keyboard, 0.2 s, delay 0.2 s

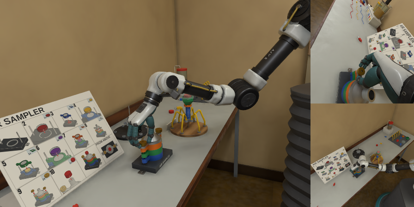R -68 351 741, 0 100 1, -81 1 -58, 31, tips 15 24 124, 24 69 125, 6 70 125, -10 41 65, -21 39 59. Base. Camera 461, -2 28 96, 100 7 0

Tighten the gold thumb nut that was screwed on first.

> q17 x1 thumb 0 1 0 middle 0 -1 0
